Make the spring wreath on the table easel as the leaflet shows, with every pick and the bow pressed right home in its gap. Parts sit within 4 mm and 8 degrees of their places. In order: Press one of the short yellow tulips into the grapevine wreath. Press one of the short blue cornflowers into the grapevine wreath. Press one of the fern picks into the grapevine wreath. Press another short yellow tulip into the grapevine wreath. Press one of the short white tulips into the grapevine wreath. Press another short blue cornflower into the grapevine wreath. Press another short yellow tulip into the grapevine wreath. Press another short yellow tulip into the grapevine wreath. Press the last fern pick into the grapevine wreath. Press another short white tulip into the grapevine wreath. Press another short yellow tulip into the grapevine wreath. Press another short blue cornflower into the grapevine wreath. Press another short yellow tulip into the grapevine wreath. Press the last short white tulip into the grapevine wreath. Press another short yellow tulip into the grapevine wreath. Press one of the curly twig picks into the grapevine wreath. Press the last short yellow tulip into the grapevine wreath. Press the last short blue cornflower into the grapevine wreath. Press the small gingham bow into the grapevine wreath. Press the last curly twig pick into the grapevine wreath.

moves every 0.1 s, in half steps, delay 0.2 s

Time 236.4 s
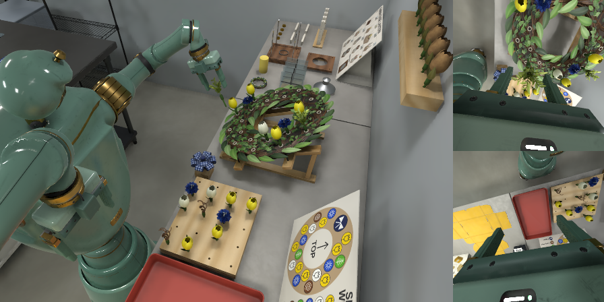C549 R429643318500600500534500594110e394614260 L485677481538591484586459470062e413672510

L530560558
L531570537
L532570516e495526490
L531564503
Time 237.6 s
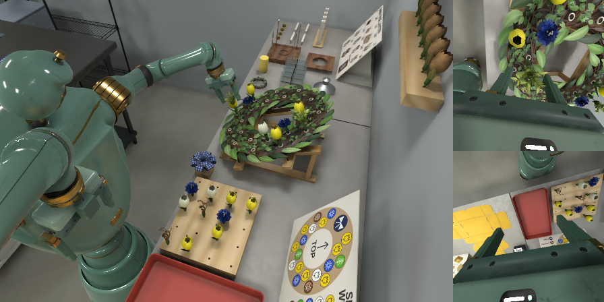C549 R429643318500600500534500594110e394614260 L499706495540590484585457470062e410683507

hold
L500500500
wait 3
L503502499
L504506495498502499500
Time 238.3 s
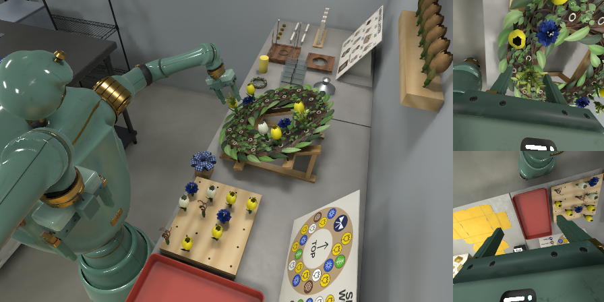C549 R429643318500600500534500594110e394614260 L499706495540590484585457471062e409682507

L506508496
L503508497498500499500
L503508497
L503508497
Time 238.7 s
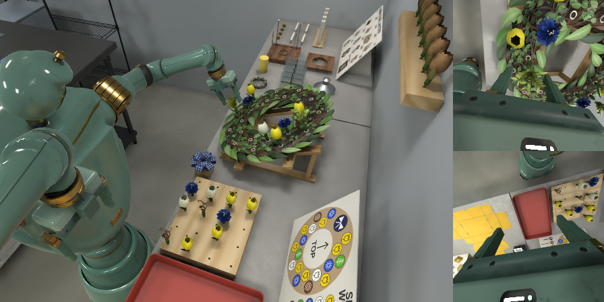C549 R429643318500600500534500594110e394614260 L500708495540590483585456470062e410682507

L505510498
L505510498
L503510499
L503508499
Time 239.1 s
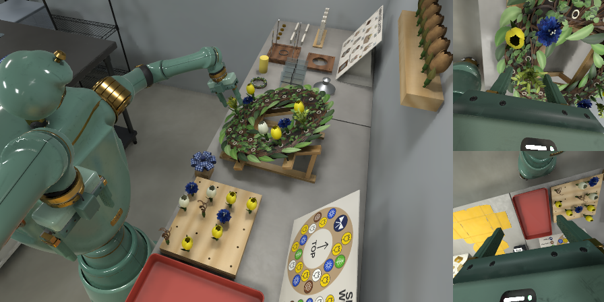C549 R429643318500600500534500594110e394614260 L501710494540590483585456471062e410683507

L503510499e497494503
L503510497
L503510497
L504510500
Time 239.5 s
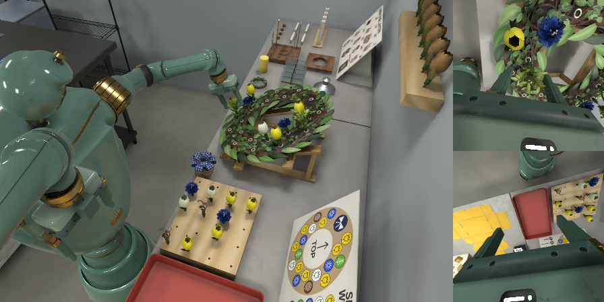C549 R429643318500600500534500594110e394614260 L502712494541590483585456471062e410683507

L504514500
L505514498
L505512498500500500500
L505514498
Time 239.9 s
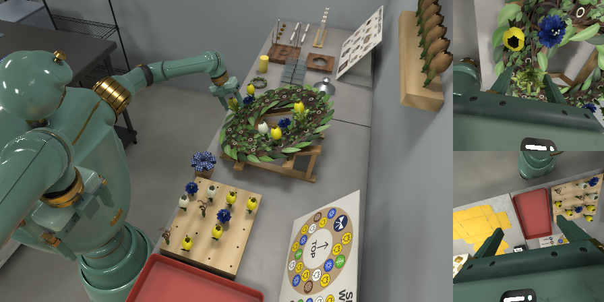C549 R429643318500600500534500594110e394614260 L503714493541590483585456471062e410682507

L507516498
L507518498
L507516498
L507516498
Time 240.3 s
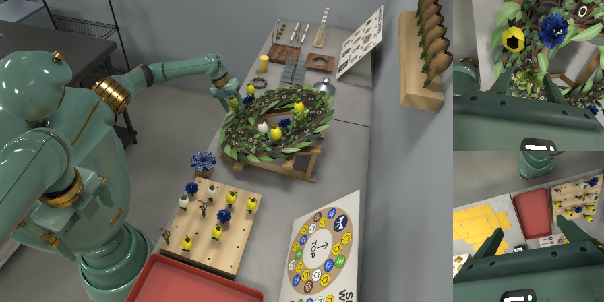C549 R429643318500600500534500594110e394614260 L504716493541590483585456471062e411683507

L507516498
L507516498e501492503
hold
hold
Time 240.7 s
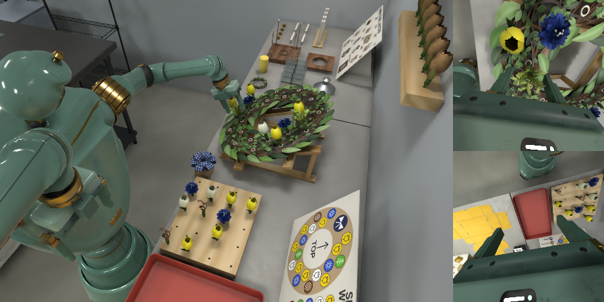C549 R428643318500600500534500594110e394614260 L504717493541590483585456470062e411683507

hold
hold
L503506499
L501502498498500499514
L501500498498500499510
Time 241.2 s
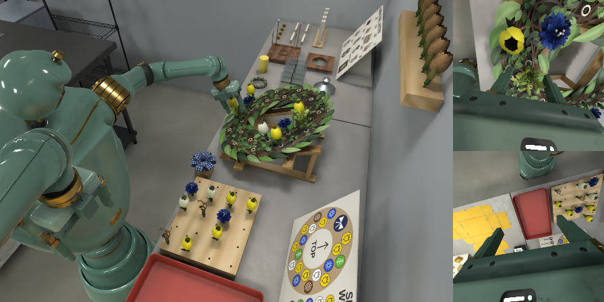C549 R428643318500600500534500594110e394614260 L504718493541590483585456470062e411681507

hold
hold
hold
hold
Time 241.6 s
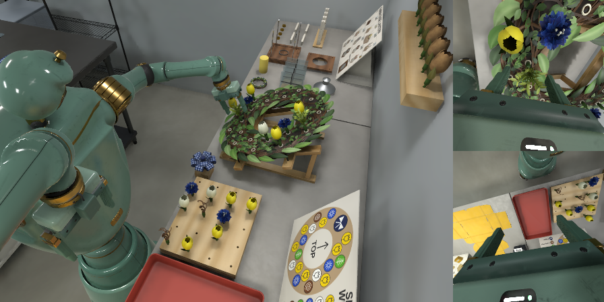C549 R429643318500600500534500594110e394614260 L505718492541590483585456471072e411681507

hold
L497492501
L492484504
L487474506
L485466507
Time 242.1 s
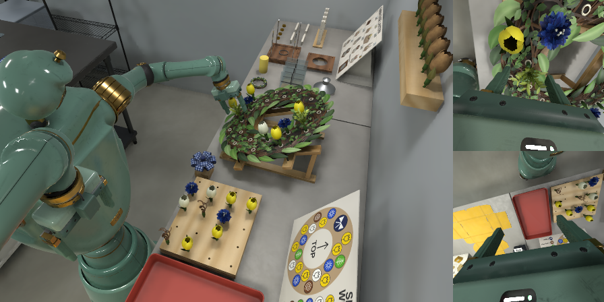C549 R429643318500600500534500594110e394614260 L505717493541590483585455471072e411681507

L479456505
L474450497e488492504
L469446474
L467446451501500503500
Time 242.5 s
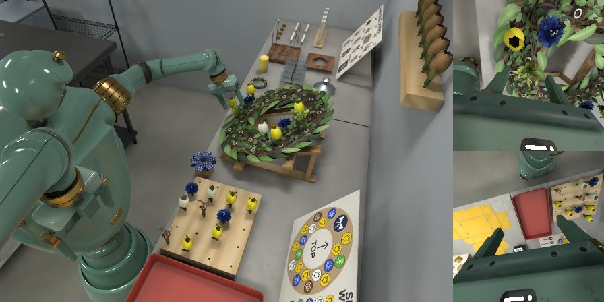C549 R429643318500600500534500594110e394614260 L501710494541589483585455471072e408679508

L473458430502500505500e504476508
L478472415502500507500
L484484406503502510500
L484490405504502512495e547456507
